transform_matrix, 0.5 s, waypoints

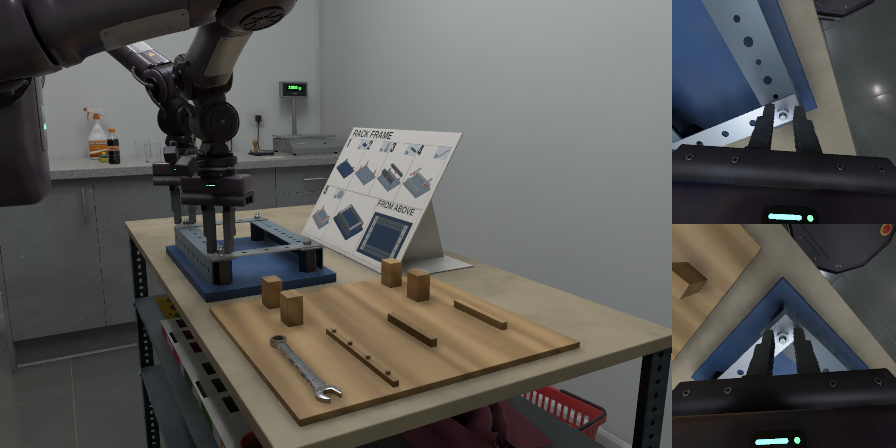R 385 -1 84, 0 0 -100, -76 65 0, 21. L 384 277 84, 0 0 -100, -87 49 0, 21. Base. Camera 149 -899 309, 44 87 -20, 89 -45 -1
right matrix: -0.648 -0.762 -0.001 0.385 -0.762 0.648 -0.003 -0.001 0.002 -0.001 -1.000 0.084; gripper: 0.021
left matrix: -0.487 -0.873 0.002 0.384 -0.873 0.487 0.001 0.277 -0.002 -0.002 -1.000 0.084; gripper: 0.021
base: 0.000 0.000 0.000

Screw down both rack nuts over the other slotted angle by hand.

right matrix: -0.067 -0.998 -0.001 0.384 -0.998 0.067 -0.004 -0.002 0.004 0.001 -1.000 0.084
left matrix: 0.134 -0.991 0.000 0.385 -0.991 -0.134 0.000 0.277 0.000 0.000 -1.000 0.083
base: 0.000 0.000 -0.001
